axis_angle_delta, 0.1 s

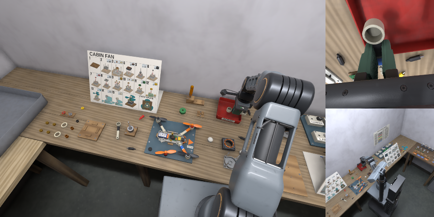R 576 -144 72, 0 0 -100, 98 -19 0, 11. Base. Head 8 52. Camera 14 177 748, 61 9 -79, 14 -99 0

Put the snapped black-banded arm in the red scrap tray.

position: 0.2 0.6 -0.3; rotation: 0.08 -0.15 0.98 0.1; gripper: 0.0
base: 0.0 0.0 0.0
